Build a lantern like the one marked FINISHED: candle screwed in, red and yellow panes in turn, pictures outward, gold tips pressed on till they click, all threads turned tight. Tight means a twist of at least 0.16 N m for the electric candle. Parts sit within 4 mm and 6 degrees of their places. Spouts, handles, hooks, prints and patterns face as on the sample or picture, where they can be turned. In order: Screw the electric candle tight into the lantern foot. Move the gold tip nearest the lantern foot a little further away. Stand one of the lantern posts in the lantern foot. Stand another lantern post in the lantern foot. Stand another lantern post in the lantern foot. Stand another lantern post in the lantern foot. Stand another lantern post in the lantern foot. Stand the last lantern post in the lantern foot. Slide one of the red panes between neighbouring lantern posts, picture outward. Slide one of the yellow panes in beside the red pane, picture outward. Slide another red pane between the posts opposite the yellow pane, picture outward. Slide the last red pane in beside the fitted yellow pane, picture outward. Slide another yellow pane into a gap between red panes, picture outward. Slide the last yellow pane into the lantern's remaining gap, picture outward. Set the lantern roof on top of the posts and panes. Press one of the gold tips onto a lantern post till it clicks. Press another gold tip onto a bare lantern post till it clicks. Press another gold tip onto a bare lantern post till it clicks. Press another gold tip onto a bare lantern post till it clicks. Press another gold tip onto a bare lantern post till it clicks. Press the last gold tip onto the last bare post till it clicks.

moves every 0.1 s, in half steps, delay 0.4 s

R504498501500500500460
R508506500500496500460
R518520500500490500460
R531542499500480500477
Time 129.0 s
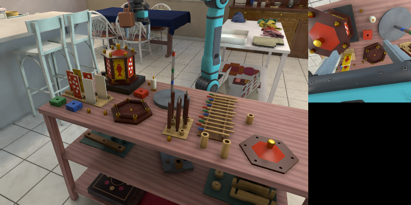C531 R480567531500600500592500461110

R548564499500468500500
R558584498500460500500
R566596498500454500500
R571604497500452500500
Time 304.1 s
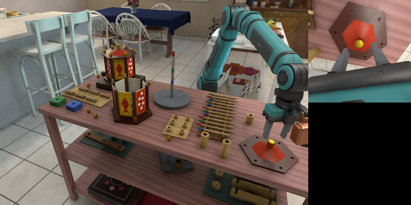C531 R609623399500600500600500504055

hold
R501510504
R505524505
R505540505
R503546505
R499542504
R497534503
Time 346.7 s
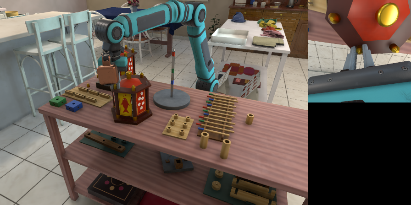C531 R460601454500600500600500495016

R504490501
R502476500
R502454500
R499428506
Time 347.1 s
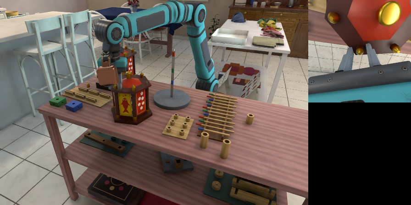C531 R460601454500600500600500495032

R494416517498498500504
R478426538496494501500
R460450562492488500500
R444484587490484500500
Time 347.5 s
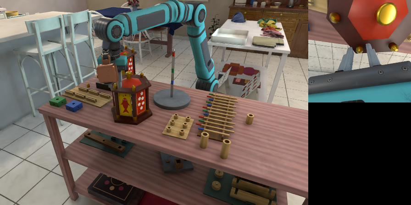C531 R460598454500600500600500495032

R434510601486482499500
R431530607485482501500
R430536609485482501500
R432540609485482501500
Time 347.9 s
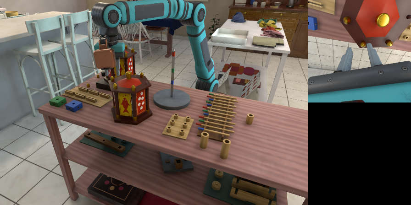C531 R457587459500600498600500498036

R430544609486482499500
R433548607486482499500
R433552605486482499500
R434556603486482499500
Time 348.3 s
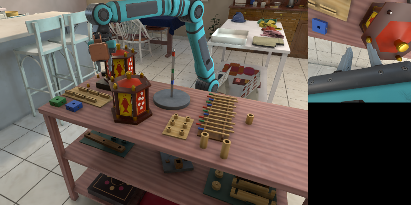C531 R445590475501599490600500508036

R435556606486482497500
R435556606486482497500
R435556606486482497500
R436556604486482497500
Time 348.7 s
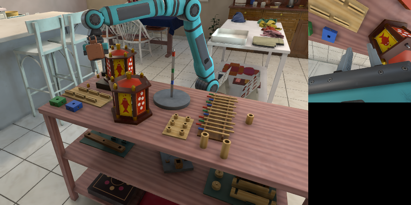C531 R434598493504598481598500519036

R436556604489482495500
R436556604489482495500
R436556604489482495500
R438560602489484495500
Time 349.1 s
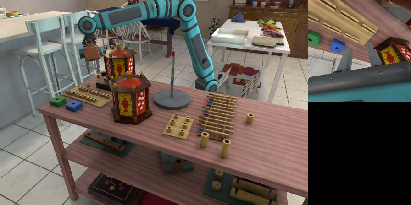C531 R422608510508596474596500529036

R442564595489484495500
R455566574491488496500
R472564549494492499500
R488544526498496500500
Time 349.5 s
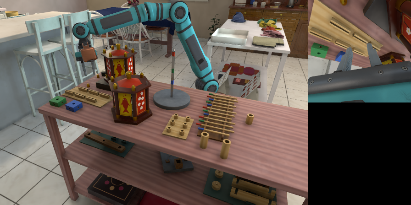C531 R413617525513594469593500538036

R497522512
hold
hold
hold
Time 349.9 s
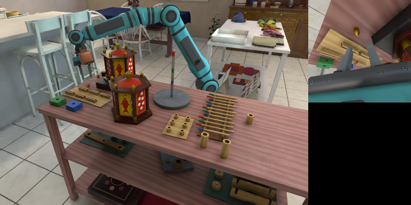C531 R403629540519591464589500546036

hold
R502508499
R502520499
R502534499
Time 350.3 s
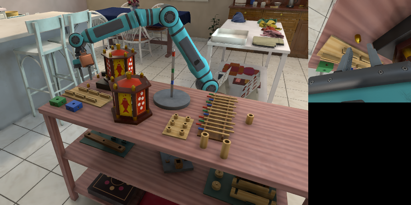C531 R402632541519591464588500547036

R500538500
R502534500
R502526500
R502514500
R502506500
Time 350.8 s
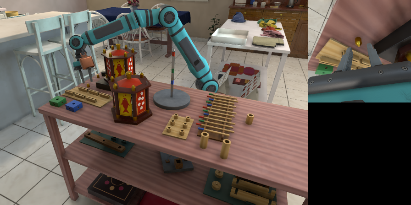C531 R402636541519591464588500547036

hold
R501498502500500500464
hold
hold
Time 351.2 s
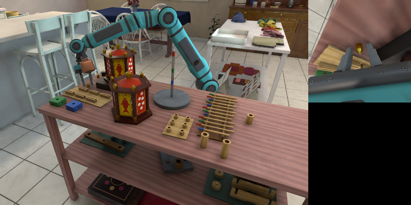C531 R402641541519591464588500547036

hold
R504492501
R504476499
R505454497
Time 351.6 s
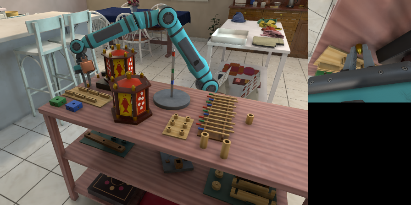C531 R402641541519591464588500547016

R511426482
R519408463
R534400438500502500500
R544406420
R554416406498504500500
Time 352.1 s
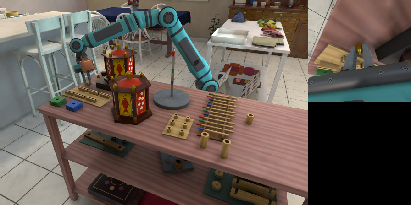C531 R402639541519591464588500547016

R560424399
R566432397498506500500
R574432401
R580432406500506500500
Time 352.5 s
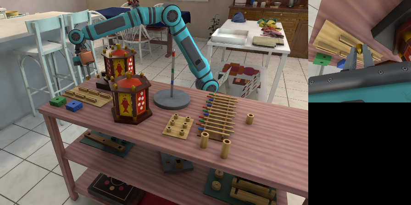C531 R406624533519592464589500546016

R587434412
R594436418500504502500
R603440424498504501500
R609442434498506500500
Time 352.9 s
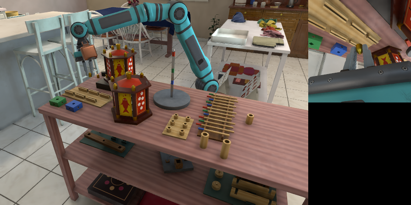C531 R416613516518591464590500544016

R615444442
R619446449500504500500
R622448456500504500500
R621454461500504500500
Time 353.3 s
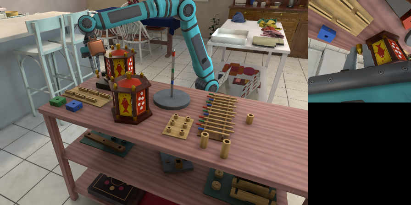C531 R431603502516592463591500541016

R613466468498504500500
R590492477
R563514486500502500500
R535520492
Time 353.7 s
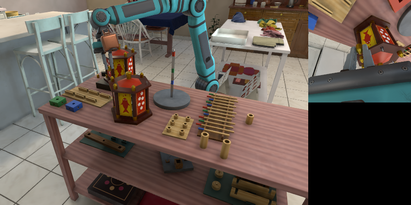C531 R450594493515592463592500539016

R517514498
hold
hold
hold
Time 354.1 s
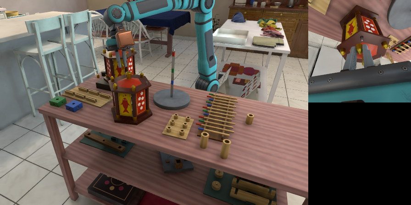C531 R466591488515591462593501537016

hold
R501508502
R501520502
R501530502
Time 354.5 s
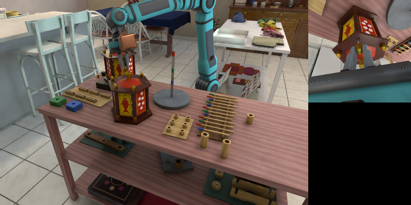C531 R468594488515592462593500537016

R502530500
R504528501
R504526501
hold
R502514500
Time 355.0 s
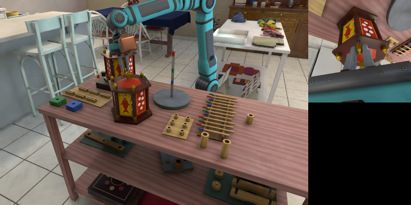C531 R467597488515592462593500537016

hold
hold
R502504500
R502498500500500500516
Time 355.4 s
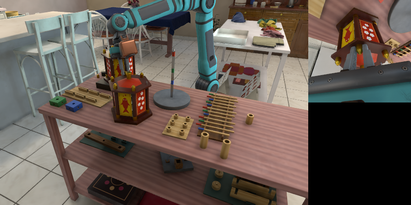C531 R468600488515591462593500537016

hold
hold
R504494501
R504490501
R502474500
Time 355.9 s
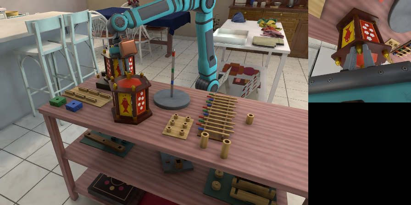C531 R467600488515591462593500537028

R500452502
R493426504502502500500
R481416510502506500504
R452426519506516501500
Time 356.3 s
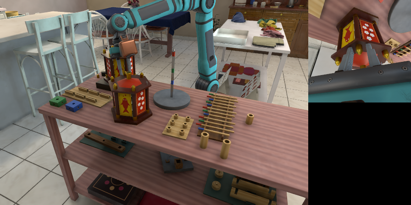C531 R468600488515591462593500537032

R421450530508524502500
R391482541510534502500
R375508550512538503500
R370526559514542503500
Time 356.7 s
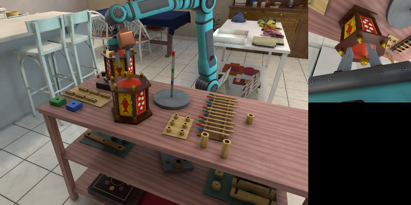C531 R465589489514592462594500535036

R371534565514542503500
R377538575516544502500
R383540583516544502500
R394540589516546500500
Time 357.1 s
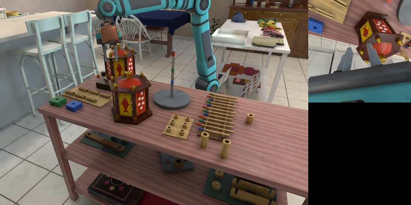C531 R448586495507594466598499517036

R404540598515546499500
R419540606515546499500
R430540617515546497500
R447540625515546497500
